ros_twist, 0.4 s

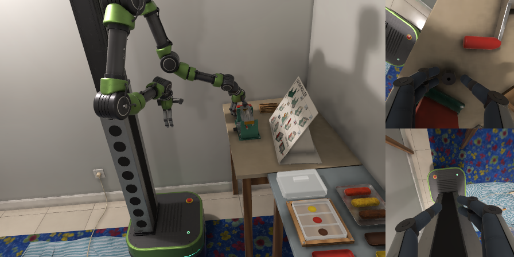R 145 -16 962, -1 -4 -100, 0 -100 4, 28, tips 0 -23 146, 12 22 147, -12 22 147. L 532 268 823, 0 0 -100, 86 50 0, 39, tips 0 29 145, 12 -27 147, -12 -28 147. Base. Camera 362 -1308 1659, -7 86 -50, 99 1 -12

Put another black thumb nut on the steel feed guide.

right_twist: {linear: {x: 0.000, y: 0.000, z: 0.000}, angular: {x: 0.00, y: 0.00, z: 0.00}}
right_gripper: {position: 0.029}
right_thumb: {thumb_x: 0.000, thumb_y: 0.000, thumb_z: 0.000}
right_index: {index_x: 0.000, index_y: 0.000, index_z: 0.000}
right_middle: {middle_x: 0.000, middle_y: 0.000, middle_z: 0.000}
left_twist: {linear: {x: 0.001, y: 0.001, z: -0.002}, angular: {x: 0.00, y: 0.00, z: 0.00}}
left_gripper: {position: 0.039}
left_thumb: {thumb_x: 0.000, thumb_y: 0.000, thumb_z: 0.000}
left_index: {index_x: 0.000, index_y: 0.000, index_z: 0.000}
left_middle: {middle_x: 0.000, middle_y: 0.000, middle_z: 0.000}
cmd_vel: {linear: {x: 0.000, y: 0.000}, angular: {z: 0.000}}
